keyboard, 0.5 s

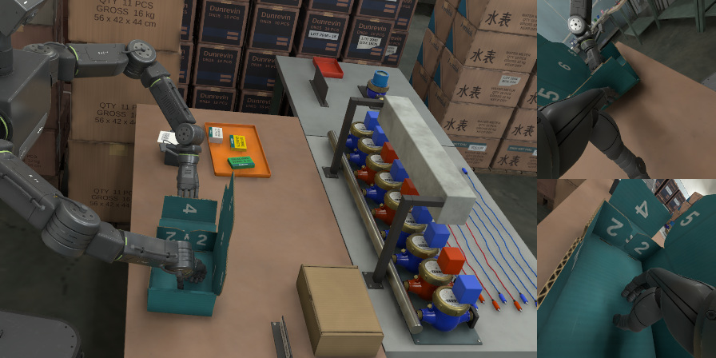R -15 1197 1237, 0 100 1, 35 -1 94, 30, tips 12 18 104, 18 61 105, 3 60 105, -10 61 103, -23 63 92. L -66 1146 1529, -1 100 4, -14 -4 99, 81, tips 12 31 89, 18 -110 90, 3 -110 91, -11 -111 88, -26 -105 71. Base. Camera 2053, 10 55 83, 98 -18 0

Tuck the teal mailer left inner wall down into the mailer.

R> x3 index 1 1 0
